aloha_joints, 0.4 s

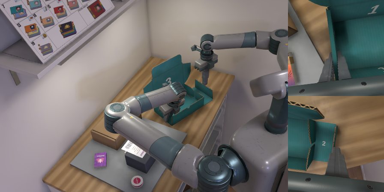R joints 98 39 -101 88 96 -84 43, 674 -260 79, 1 0 -100, 8 -100 0, 0. L joints 92 21 -103 108 69 -79 95, 620 44 18, 33 3 -94, 8 -100 0, 9. Torso joints 629. Base. Camera -317 651 1161, 67 -35 -66, -53 -84 -9
[1.612, 0.364, -1.793, 1.881, 1.201, -1.386, 1.664, 0.07, 1.714, 0.689, -1.766, 1.536, 1.676, -1.461, 0.753, 0.00, 0.629, 0.000, 0.000, 0.000]

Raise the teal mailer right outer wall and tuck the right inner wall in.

[1.607, 0.360, -1.794, 1.881, 1.195, -1.382, 1.672, 0.07, 1.701, 0.663, -1.772, 1.546, 1.675, -1.442, 0.784, 0.00, 0.630, 0.000, 0.000, 0.000]
